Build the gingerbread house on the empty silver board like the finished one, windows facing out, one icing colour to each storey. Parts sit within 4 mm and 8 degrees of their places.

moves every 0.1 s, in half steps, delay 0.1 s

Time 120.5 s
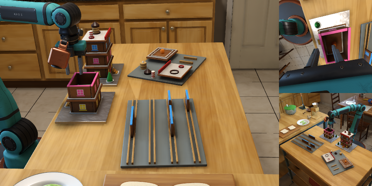C528 R430653588500600500600500500042

R607494641500438500500
R611512646502434499500
R612522648502434499500
R612528648502432499500
R612530648502432499500
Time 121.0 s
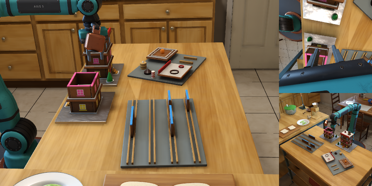C528 R450652614500600499592501540042

R612532648502432499500
R612532648502432499500
R612532648502434499500
R612532648502436499500
R611532646502444499500
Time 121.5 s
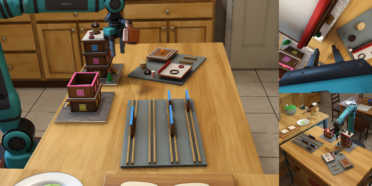C528 R471658642500600499566501575042

R613532645502454499500
R613532645502470499500
R613534645
R611534644
R611536644
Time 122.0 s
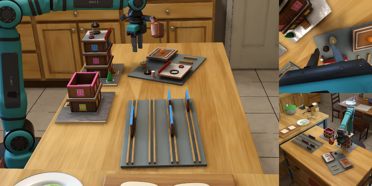C528 R492664670499600499545501589042

R607534639
R603534634
R592532616
R576530600
R558524574
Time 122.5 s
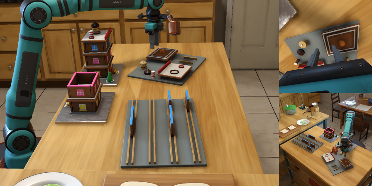C528 R512671696499600499545501589042

R540520555
R524514532
R511510515
R504504505
hold
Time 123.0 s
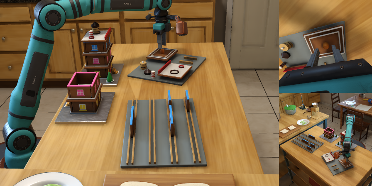C528 R519675705500600500545501589042

hold
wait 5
R497496497
hold
hold
R498510499
